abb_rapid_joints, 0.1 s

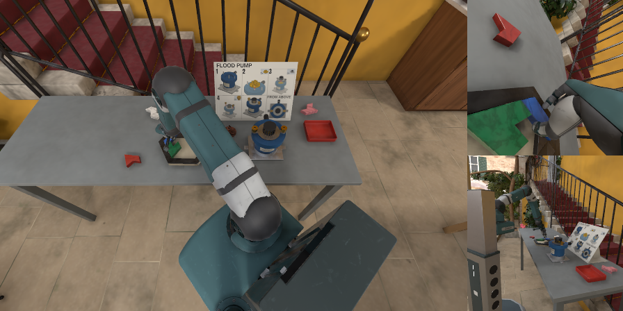R joints 4 58 97 -17 -29, 680 -50 45, 13 -30 -94, 95 32 3, 20, tips 15 24 124, 15 74 125, 6 45 63. Torso joints 715. Base. Head -41 57. Camera -8 127 853, 40 -36 -84, -66 -75 0
MoveAbsJ [4.3,57.7,97.0,-17.1,-29.2], vmax, fine, tool0;
g_MoveTo 20.2;
Set_thumb [14.8,24.3,124.2];
Set_index [14.8,73.8,125.3];
Set_middle [6.3,45.2,62.6];
Set_torso [715.3];
Set_base [0.0,0.0,0.0];
Set_head [-41.5,57.3];

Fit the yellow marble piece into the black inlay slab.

MoveAbsJ [4.3,55.0,98.3,-15.7,-29.2], vmax, fine, tool0;
g_MoveTo 21.0;
Set_thumb [14.8,22.3,124.2];
Set_index [14.8,72.8,125.3];
Set_middle [6.3,44.2,66.6];
Set_base [0.1,0.0,0.0];
Set_head [-41.3,57.4];
